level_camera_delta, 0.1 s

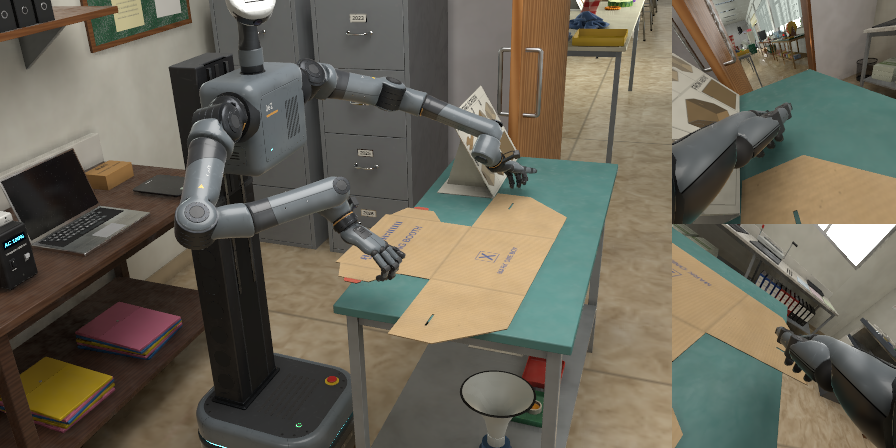R 42 857 1567, 7 100 -4, 79 -8 -61, 0, tips 67 95 80, 27 81 104, 6 85 111, -16 79 106. L 537 911 2170, 34 93 -12, -45 5 -89, 0, tips 66 -95 79, 27 -81 104, 6 -85 111, -16 -79 106. Base. Camera 937, -3 41 91, 100 7 0

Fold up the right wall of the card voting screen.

R500500500t500500500i500500500m500500500r500500501 L500521500500500499500t501500500i500500500m500499501r500500500 B500500500
